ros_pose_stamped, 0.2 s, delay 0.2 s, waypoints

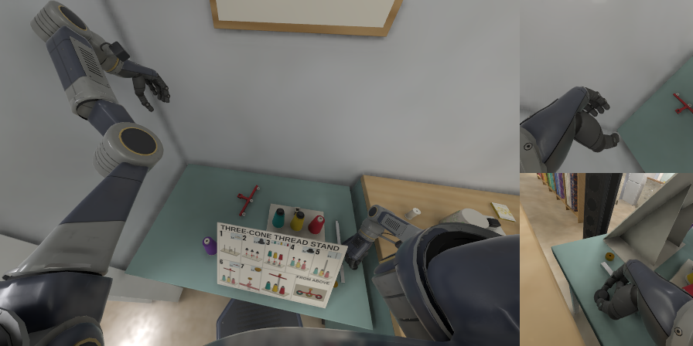R 193 -425 21, -36 -10 -93, -26 97 0, 7, tips 15 30 124, 17 59 126, 7 44 65, -10 41 57, -22 40 52. L 696 230 517, -6 -2 -100, -83 55 3, 50, tips 15 -15 124, 21 -79 126, 4 -79 125, -12 -80 122, -27 -82 109. Base. Camera 109 -14 821, 61 -10 -78, -16 -99 0
right_pose: {position: {x: 0.1930, y: -0.4245, z: 0.0214}, orientation: {x: 0.127, y: -0.974, z: 0.025, w: 0.188}}
right_gripper: {position: 0.0070}
right_thumb: {thumb_x: 0.0151, thumb_y: 0.0297, thumb_z: 0.1240}
right_index: {index_x: 0.0165, index_y: 0.0589, index_z: 0.1256}
right_middle: {middle_x: 0.0065, middle_y: 0.0444, middle_z: 0.0651}
right_ring: {ring_x: -0.0098, ring_y: 0.0408, ring_z: 0.0573}
right_little: {little_x: -0.0215, little_y: 0.0404, little_z: 0.0523}
left_pose: {position: {x: 0.6958, y: 0.2305, z: 0.5169}, orientation: {x: 0.473, y: -0.880, z: -0.003, w: 0.030}}
left_gripper: {position: 0.0497}
left_thumb: {thumb_x: 0.0150, thumb_y: -0.0146, thumb_z: 0.1243}
left_index: {index_x: 0.0210, index_y: -0.0793, index_z: 0.1255}
left_middle: {middle_x: 0.0042, middle_y: -0.0793, middle_z: 0.1252}
left_ring: {ring_x: -0.0124, ring_y: -0.0800, ring_z: 0.1216}
left_little: {little_x: -0.0274, little_y: -0.0822, little_z: 0.1094}
base: {forward: 0.0000, left: 0.0000, turn_left: 0.000}

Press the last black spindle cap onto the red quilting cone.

right_pose: {position: {x: 0.2187, y: -0.4077, z: 0.0812}, orientation: {x: 0.128, y: -0.974, z: 0.027, w: 0.184}}
right_gripper: {position: 0.0000}
right_thumb: {thumb_x: 0.0159, thumb_y: 0.0410, thumb_z: 0.1208}
right_index: {index_x: 0.0179, index_y: 0.0485, index_z: 0.1222}
right_middle: {middle_x: 0.0065, middle_y: 0.0454, middle_z: 0.0627}
right_ring: {ring_x: -0.0099, ring_y: 0.0410, ring_z: 0.0568}
right_little: {little_x: -0.0212, little_y: 0.0406, little_z: 0.0517}
left_pose: {position: {x: 0.6955, y: 0.2305, z: 0.5172}, orientation: {x: 0.475, y: -0.880, z: -0.004, w: 0.030}}
left_gripper: {position: 0.0500}
left_thumb: {thumb_x: 0.0151, thumb_y: -0.0143, thumb_z: 0.1244}
left_index: {index_x: 0.0209, index_y: -0.0791, index_z: 0.1255}
left_middle: {middle_x: 0.0041, middle_y: -0.0795, middle_z: 0.1254}
left_ring: {ring_x: -0.0125, ring_y: -0.0796, ring_z: 0.1216}
base: {forward: 0.0007, left: 0.0000, turn_left: 0.001}
